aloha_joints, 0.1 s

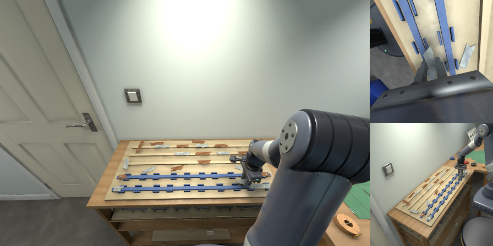R joints 14 28 104 0 48 -111, 422 -93 53, 0 0 -100, 99 12 0, 23. Torso joints 483. Base. Camera 27 162 674, 80 8 -59, 10 -99 0
[0.252, 0.486, 1.819, 0.000, 0.833, -1.939, 0.21, 0.483, 0.000, 0.000, 0.000]

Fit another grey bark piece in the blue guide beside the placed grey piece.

[0.245, 0.466, 1.870, 0.001, 0.807, -1.933, 0.15, 0.483, 0.000, 0.000, 0.000]
